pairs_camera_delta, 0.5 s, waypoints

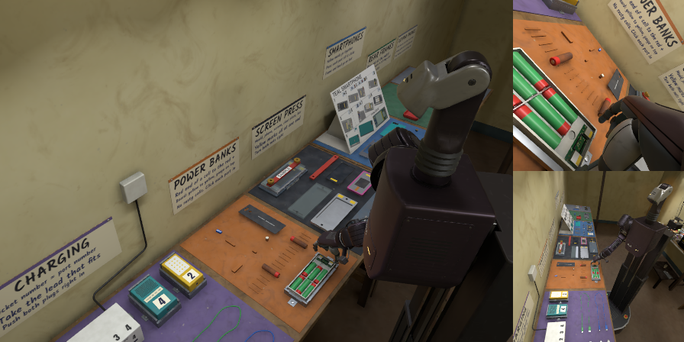R 227 274 1289, 7 71 70, -77 -40 50, 45, tips 13 0 104, 13 78 105, 5 36 62, -8 34 55, -18 33 50. Base. Camera 1885, 2 -79 -62

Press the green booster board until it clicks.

position x=+1 y=-2 z=-1 rotation rx=-6.0 ry=-3.2 rz=+3.9 grip=+1 thumb thumb_x=+0 thumb_y=+0 thumb_z=+0 index index_x=+0 index_y=+0 index_z=+0 middle middle_x=+0 middle_y=+0 middle_z=+0 ring ring_x=+0 ring_y=+0 ring_z=-1 little little_x=+1 little_y=+0 little_z=-1 | base forward=+0 left=+0 turn_left=+0.0
